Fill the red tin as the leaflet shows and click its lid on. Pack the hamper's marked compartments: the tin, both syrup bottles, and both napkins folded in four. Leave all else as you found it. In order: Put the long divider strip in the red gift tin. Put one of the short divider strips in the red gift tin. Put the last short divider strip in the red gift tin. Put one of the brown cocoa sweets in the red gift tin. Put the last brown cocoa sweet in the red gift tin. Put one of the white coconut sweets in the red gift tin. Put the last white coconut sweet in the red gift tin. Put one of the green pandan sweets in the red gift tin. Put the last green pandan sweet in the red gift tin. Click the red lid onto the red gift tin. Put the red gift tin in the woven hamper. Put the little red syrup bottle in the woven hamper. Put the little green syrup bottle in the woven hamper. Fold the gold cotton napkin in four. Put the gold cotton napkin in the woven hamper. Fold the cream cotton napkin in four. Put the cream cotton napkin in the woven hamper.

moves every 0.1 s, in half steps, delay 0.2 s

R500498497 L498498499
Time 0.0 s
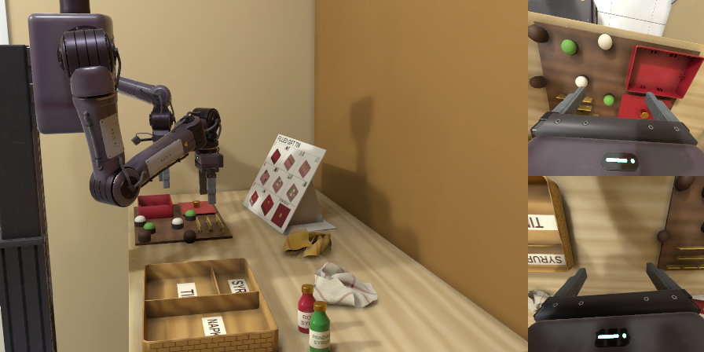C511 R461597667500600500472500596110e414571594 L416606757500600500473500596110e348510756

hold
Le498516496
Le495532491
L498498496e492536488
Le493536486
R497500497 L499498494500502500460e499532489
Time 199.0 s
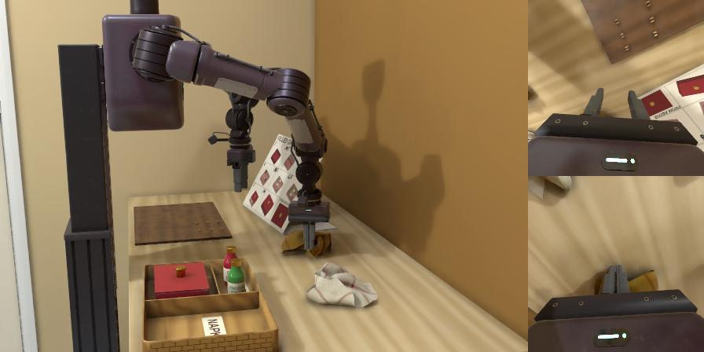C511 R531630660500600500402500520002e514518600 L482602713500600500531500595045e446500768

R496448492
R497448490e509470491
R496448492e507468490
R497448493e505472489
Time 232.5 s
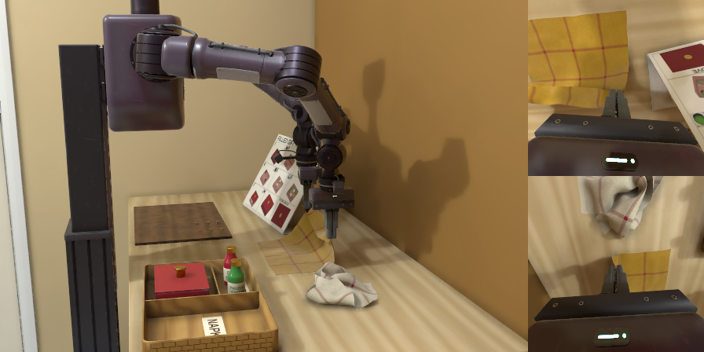C511 R543617636500600500401500483002e517507579 L532613699500600500499500600002e482505738

R463502493 L457506494
R459508493 L452512495
R456516493 L449522493e489510512
R454522492 L449528493e491512509
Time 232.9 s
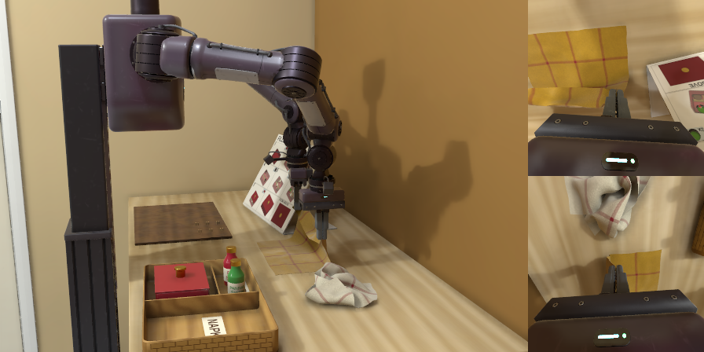C511 R535618635500600500401500483002e516508575 L523615698500600500499500600002e479506743

R454524492 L450530491e493514507
R457524491 L451530492
R461522492 L459528493
R466520493 L465526494
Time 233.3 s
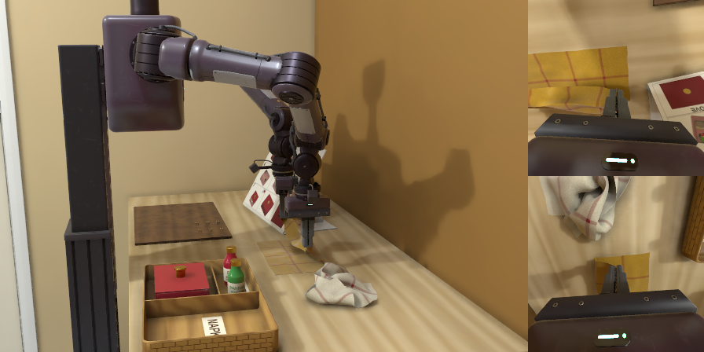C511 R526623634500600500401500483002e515510574 L513621697500600500499500600002e477508745

R475516494 L469520495
R479514495 L475516497
R481512496 L482514497
R485508497 L485512497
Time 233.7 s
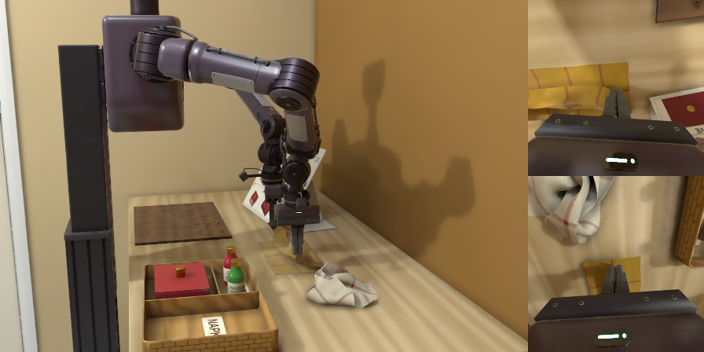C511 R520628632500600500401500483002e514514572 L506627696500600500499500600002e475512746

R491506499 L488506496
R494504498 L491504499
R494502498 L493504500
R494502498 L494502498
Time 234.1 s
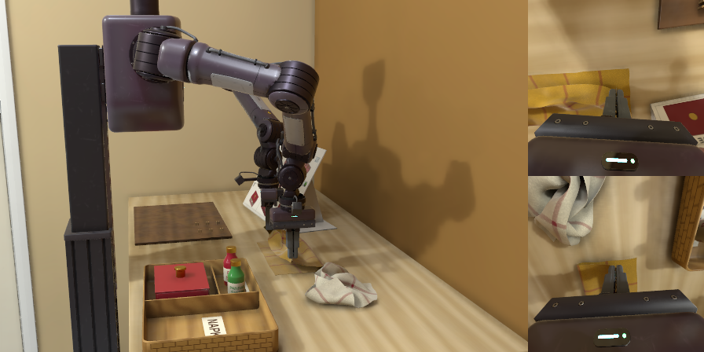C511 R518629632500600500401500483002e514515572 L503629695500600500499500600002e474514747

hold
hold
hold
hold
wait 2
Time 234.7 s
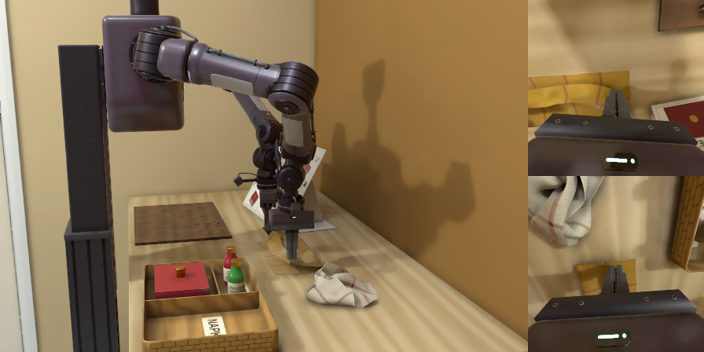C511 R517630632500600500401500483002e514516572 L503629695500600500499500600002e474514747

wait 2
R496500499 L496502499
R496504499 L494504498
R494508498e502500511 L491508499
R492510497e502500511 L491512499
R491516499e499510509 L490518497
R490522497 L487522498
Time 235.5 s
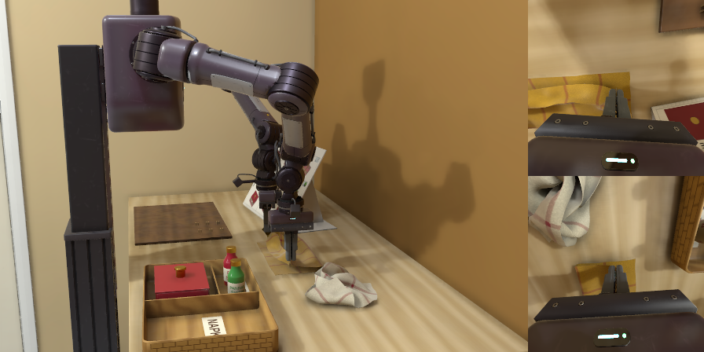C511 R516631632500600500401500483002e514516573 L502630695500600500499500600002e474515746

R492524497 L490522497
R494524498 L492520497
R497520500 L494516498
R498514499 L496512499
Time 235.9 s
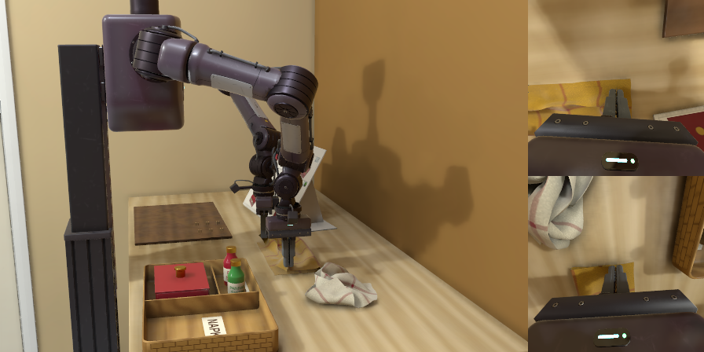C511 R515636631500600500401500483002e513519574 L500636695500600500499500600002e474518745

R498510499 L498508499
R498506499 L498504499
hold
hold
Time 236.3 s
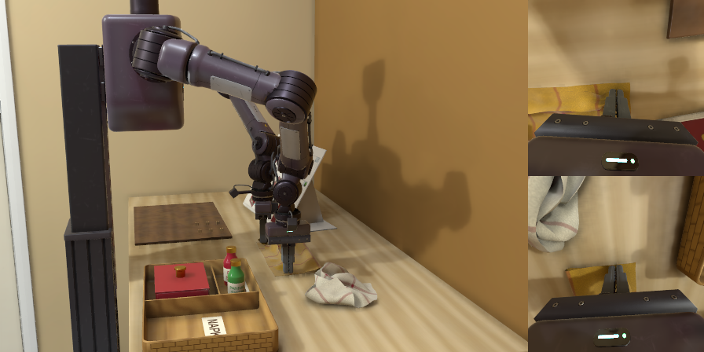C511 R515639632500600500401500483002e513521575 L499638695500600500499500600002e474520745

R498500499
hold
R498500499500500500510 L500500500500500500510
R498500499500500500507
L498498499
hold
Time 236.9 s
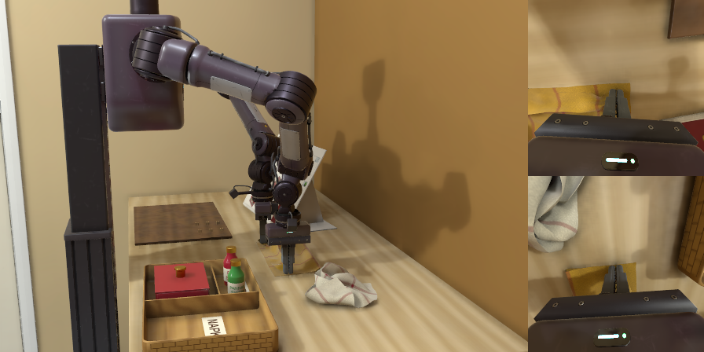C511 R515639632500600500401500483002e513521575 L499639695500600500499500600002e474520745

L498498499
hold
R498498499500500500507 L498498499500500500512
R497498498 L498498503e505496496
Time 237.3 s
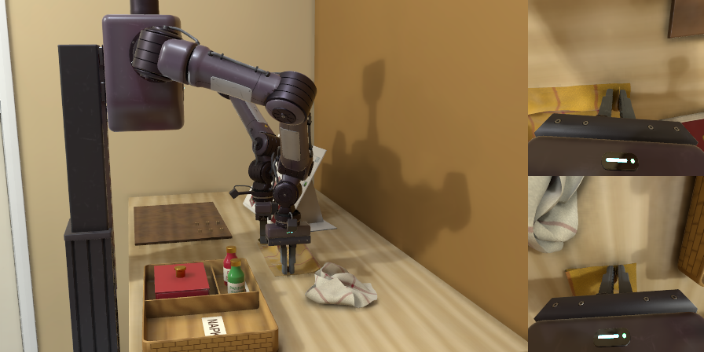C511 R515640631500600500401500483008e513521575 L499639695500600500499500600012e474520745

R494498498500500500514 L497500508500500500512
R493498500 L497500510
R491498499500500500520 L498498513500500500510
R490500497 L498498513
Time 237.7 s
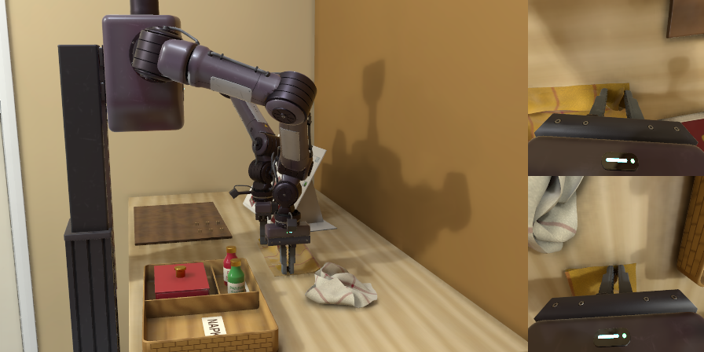C511 R514639631500600500401500483012e513521575 L499639696500600500499500600036e474519745

R490500497 L498498513
R491500499 L499500512
R491498499 L499500509
L498498506
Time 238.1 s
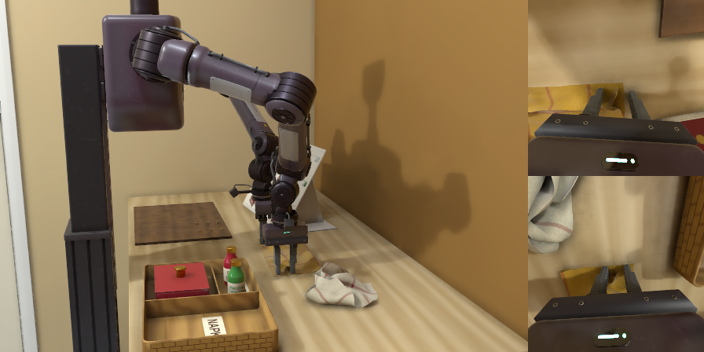C511 R513640631500600500401500483028e513521574 L499638698500600500499500600046e473518746

L498498503
R497500498
hold
hold
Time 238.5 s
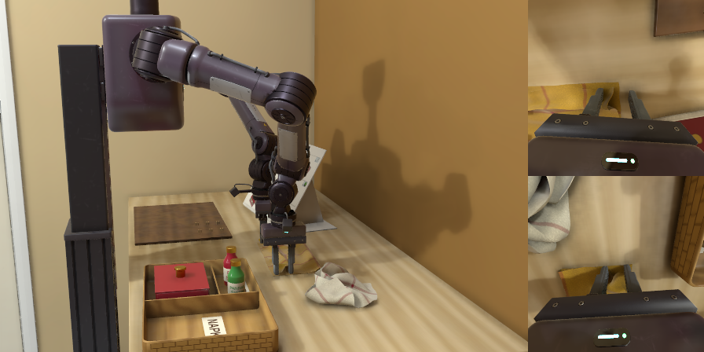C511 R512639631500600500401500483028e513521574 L499639700500600500499500600046e472518747

hold
R498480499500500500503 L498482499
R499460502500500500517 L497464500500500500496
R501446508500502500500 L497444508e496464517
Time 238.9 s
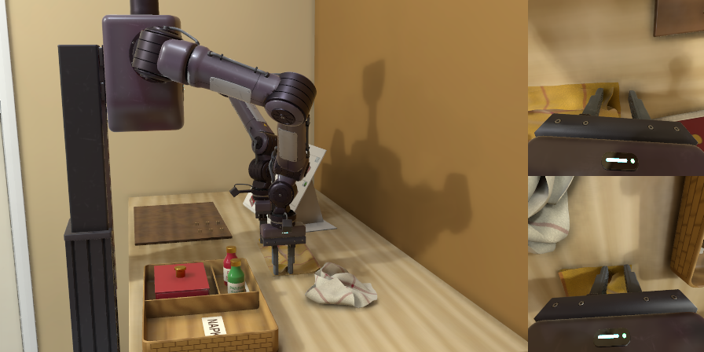C511 R511639631499600500401500483028e513521574 L499638700500600500499500600046e472518747

R500442514500508500500 L493432513
R502456518500520500500e507480507 L488430523501504498500
R500474520500530500500 L484434533500506500500
R500484520498534499500 L481438540
